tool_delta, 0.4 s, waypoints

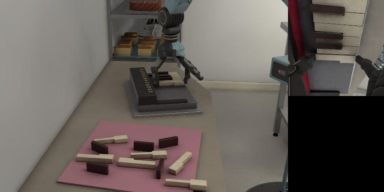R 116 541 1469, 3 100 0, 99 -3 15, 106, tips 0 -66 176, 30 126 155, 0 63 179, -30 123 158. Base. Camera 610, 0 39 92, 100 0 0

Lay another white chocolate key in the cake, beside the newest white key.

R500499502500500500502t500495500i500500500m500505500r500502498 B500500500
